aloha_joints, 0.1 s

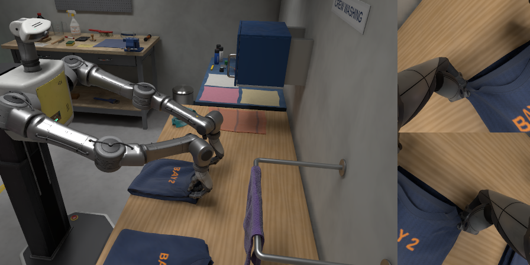R joints 69 21 -61 49 70 -86 45, 736 -116 852, -61 6 -79, 78 -8 -62, 0, tips 16 38 135, 25 52 135, 9 55 137, -11 52 132. L joints 80 8 -79 18 89 -73 20, 771 101 852, -56 6 -83, -82 8 56, 0, tips 16 -39 135, 25 -52 135, 9 -54 136, -11 -51 131. Torso joints 743. Base. Camera 885 -1125 1749, -11 85 -51, 99 13 1
[1.388, 0.135, -1.377, 0.322, 1.550, -1.283, 0.341, 0.00, 0.016, -0.039, 0.135, 0.025, -0.052, 0.135, 0.009, -0.054, 0.136, -0.011, -0.051, 0.131, 1.204, 0.358, -1.058, 0.860, 1.218, -1.493, 0.777, 0.00, 0.016, 0.038, 0.135, 0.025, 0.052, 0.135, 0.009, 0.055, 0.137, -0.011, 0.052, 0.132, 0.743, 0.000, 0.000, 0.000]

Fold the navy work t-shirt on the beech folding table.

[1.372, 0.206, -1.399, 0.480, 1.551, -1.281, 0.427, 0.00, 0.021, -0.077, 0.117, 0.019, -0.033, 0.125, 0.006, -0.042, 0.129, -0.011, -0.052, 0.131, 1.198, 0.358, -1.058, 0.860, 1.220, -1.492, 0.774, 0.00, 0.021, 0.076, 0.117, 0.019, 0.033, 0.125, 0.005, 0.041, 0.129, -0.011, 0.052, 0.132, 0.742, 0.000, 0.000, 0.000]
